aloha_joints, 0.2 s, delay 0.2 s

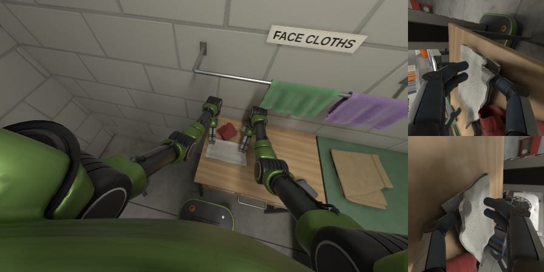R joints -8 32 53 4 -97 -162, 514 -122 834, -78 14 -60, -59 10 80, 27, tips 0 -22 145, 12 22 146, -12 21 147. L joints -12 36 47 5 -95 -158, 522 70 837, -78 -14 -61, 60 10 -80, 27, tips 0 23 146, 12 -22 147, -12 -21 147. Torso joints 648. Base. Head 14 60. Camera 100 16 1637, 48 12 -87, 24 -97 0
[-0.217, 0.625, 0.827, 0.087, -1.654, -2.751, 0.22, 0.000, 0.023, 0.146, 0.012, -0.022, 0.147, -0.012, -0.021, 0.147, -0.132, 0.558, 0.933, 0.070, -1.701, -2.832, 0.21, 0.000, -0.022, 0.145, 0.012, 0.022, 0.146, -0.012, 0.021, 0.147, 0.648, 0.000, 0.000, 0.000, 0.243, 1.046]

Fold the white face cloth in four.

[-0.218, 0.616, 0.864, 0.087, -1.682, -2.748, 0.20, 0.000, 0.022, 0.146, 0.012, -0.021, 0.147, -0.012, -0.021, 0.147, -0.131, 0.554, 0.955, 0.071, -1.719, -2.831, 0.21, 0.000, -0.023, 0.145, 0.012, 0.021, 0.146, -0.012, 0.022, 0.147, 0.648, 0.000, 0.000, 0.000, 0.244, 1.046]
